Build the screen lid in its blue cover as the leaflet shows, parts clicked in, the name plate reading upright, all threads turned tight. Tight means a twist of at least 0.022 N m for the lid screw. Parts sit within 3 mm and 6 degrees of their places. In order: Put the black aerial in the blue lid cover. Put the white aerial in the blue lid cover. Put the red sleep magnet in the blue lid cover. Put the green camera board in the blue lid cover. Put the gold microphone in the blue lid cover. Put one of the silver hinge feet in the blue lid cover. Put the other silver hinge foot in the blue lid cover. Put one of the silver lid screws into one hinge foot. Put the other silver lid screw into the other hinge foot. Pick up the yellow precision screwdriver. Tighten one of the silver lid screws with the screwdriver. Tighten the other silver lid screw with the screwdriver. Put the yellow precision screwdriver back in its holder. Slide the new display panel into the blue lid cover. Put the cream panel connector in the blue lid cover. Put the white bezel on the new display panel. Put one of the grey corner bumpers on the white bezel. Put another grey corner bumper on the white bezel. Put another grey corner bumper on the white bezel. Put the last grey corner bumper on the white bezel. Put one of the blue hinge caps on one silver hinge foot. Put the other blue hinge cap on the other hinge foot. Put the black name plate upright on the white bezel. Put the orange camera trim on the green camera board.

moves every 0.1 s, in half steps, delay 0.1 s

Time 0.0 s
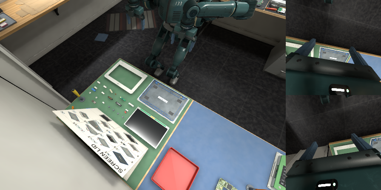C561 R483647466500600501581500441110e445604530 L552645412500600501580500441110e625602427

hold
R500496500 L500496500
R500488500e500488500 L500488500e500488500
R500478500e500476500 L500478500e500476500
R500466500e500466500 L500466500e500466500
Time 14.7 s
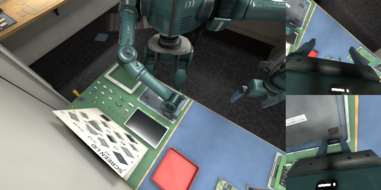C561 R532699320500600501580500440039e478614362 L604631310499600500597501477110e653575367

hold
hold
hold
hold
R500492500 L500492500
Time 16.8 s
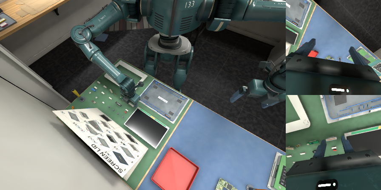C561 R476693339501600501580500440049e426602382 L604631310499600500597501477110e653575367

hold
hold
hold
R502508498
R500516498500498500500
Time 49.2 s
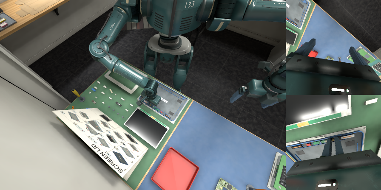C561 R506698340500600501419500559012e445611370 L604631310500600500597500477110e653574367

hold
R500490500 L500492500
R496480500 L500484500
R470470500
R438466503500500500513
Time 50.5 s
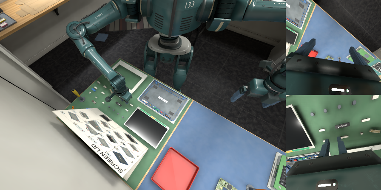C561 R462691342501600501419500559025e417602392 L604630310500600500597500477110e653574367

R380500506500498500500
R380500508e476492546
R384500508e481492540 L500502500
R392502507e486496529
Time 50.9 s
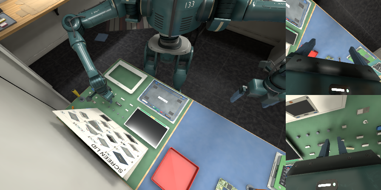C561 R436691343501600501419500558025e410600404 L604630310500600500597500477110e653574367

R408506506
R424510504 L500500500
R448516502 L500502500
R468520503
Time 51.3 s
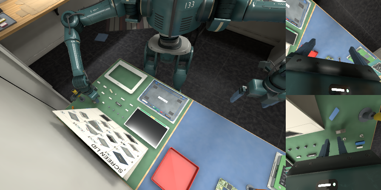C561 R416692344501600500419501558025e408600410 L604631310500600500597500477110e653575367

hold
R498504498
hold
R500500500
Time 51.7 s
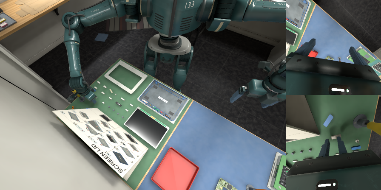C561 R412695345501600500419501558025e408602409 L604631310500600500597500477110e653575367

R500502500
R498512502500502500500
R500522502500504500500
R500526500
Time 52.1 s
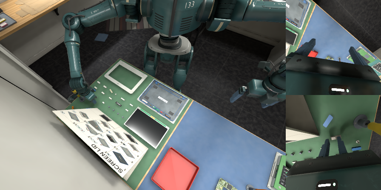C561 R411697345501600500419500559025e408602409 L604631310500600500597500477110e653575367

R500522498
R500514500
R500504500
hold
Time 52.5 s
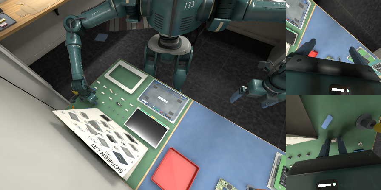C561 R412701345501600500420500560025e409604408 L604631310500600500597500477110e653575367

R500498500500500500475
R500500500
hold
hold
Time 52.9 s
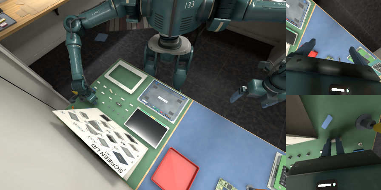C561 R411701345501600500420500560015e409604408 L604631310500600500597500477110e653575367

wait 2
R500492500
R502480500
R518460501
R542450503
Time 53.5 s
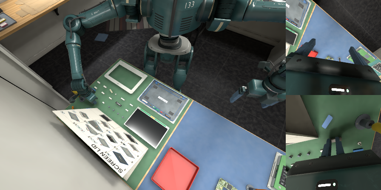C561 R411699345501600500420500560015e409604408 L604631310500600500597500477110e653575367

R578464502
R609488503
R623500504e513496467 L500500498
R625502504e520498454
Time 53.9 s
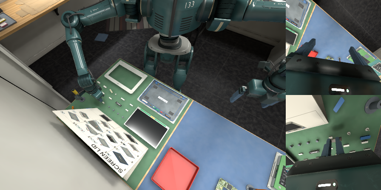C561 R427691345500600500420500560015e408600409 L604631310500600500597500477110e653575367

R625502504
R625502504
R625500504
R625502504
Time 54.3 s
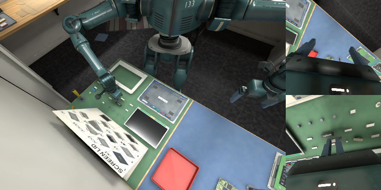C561 R451692346500600501420500560015e413601399 L604631310500600500597500477110e653574367

R625502504e554512429
R625500502
R625500504
R625502504
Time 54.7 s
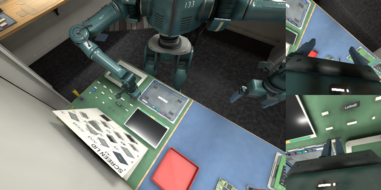C561 R481692347500600501420500560015e424604384 L604631310500600500597500477110e653575367

R625502504
R623502504e590520444
R623500504e594516450
R625500506e605518455
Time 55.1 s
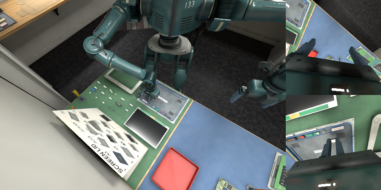C561 R508692348500600501420500560015e442609371 L604631310500600500597500477110e653574367

R625502506
R623502504
R621500504
R613500503
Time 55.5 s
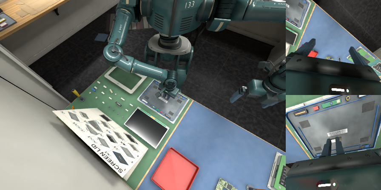C561 R535693349500600501420499560015e465613363 L604631310500600500597500477110e653575367

R599506504
R578510502
R554516502
R532518501
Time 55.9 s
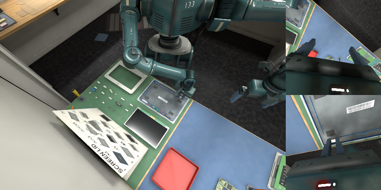C561 R556694350500600501420499560015e485617363 L604631310500600500597500477110e653575367

R514512501
R504504500500498500500
hold
R500500500500500500500
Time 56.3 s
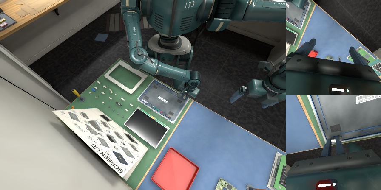C561 R561696350500600501419500559015e490619364 L604631310500600500597500477110e653575367

R500500500
R500502500
R498504500
R498506500
R500506500
